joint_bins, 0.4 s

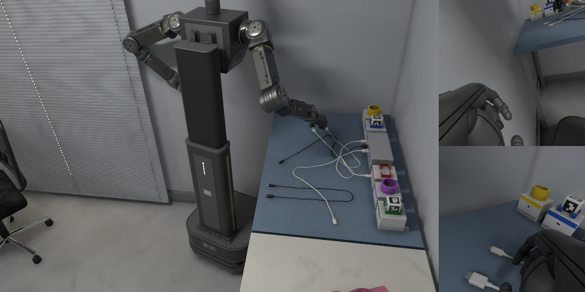R joints -52 30 17 103 18 -16 63, 242 -432 59, 31 30 -90, 69 -72 -1, 15, tips 14 20 91, 14 59 92, 5 37 63, -8 34 55, -18 32 50. L joints -40 72 -38 118 -23 -2 71, 132 221 75, -21 -27 -94, -79 62 0, 13, tips 14 -21 90, 15 -58 91, 6 -37 62, -8 -33 55, -18 -33 50. Torso joints 929. Base. Camera -1359 -989 1152, 66 48 -58, 54 -84 -9

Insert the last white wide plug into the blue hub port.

138 128 120 118 127 131 125 48 128 128 128 128 128 128 128 128 128 128 128 128 128 128 128 128 128 128 128 128 128 128 42 128 128 128 128 128 128 128 128 128 128 128 128 128 128 128 128 128 128 128
